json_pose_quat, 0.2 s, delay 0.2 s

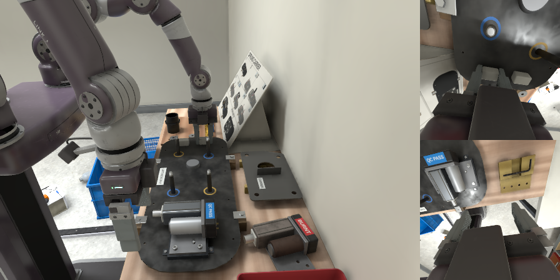R 375 -333 146, 0 -1 -100, 1 -100 1, 94. L 483 177 19, -1 0 -100, -100 -1 1, 35. Base. Camera 511 -697 497, -1 88 -48, 100 -2 -5
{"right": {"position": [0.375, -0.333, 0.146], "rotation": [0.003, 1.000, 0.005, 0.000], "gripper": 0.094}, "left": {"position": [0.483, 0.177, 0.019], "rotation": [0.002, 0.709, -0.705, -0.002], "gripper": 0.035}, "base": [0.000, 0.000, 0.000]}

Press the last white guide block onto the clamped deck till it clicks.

{"right": {"position": [0.375, -0.333, 0.147], "rotation": [0.004, 1.000, 0.005, 0.000]}, "left": {"position": [0.483, 0.177, 0.015], "rotation": [0.002, 0.709, -0.705, -0.001], "gripper": 0.000}}
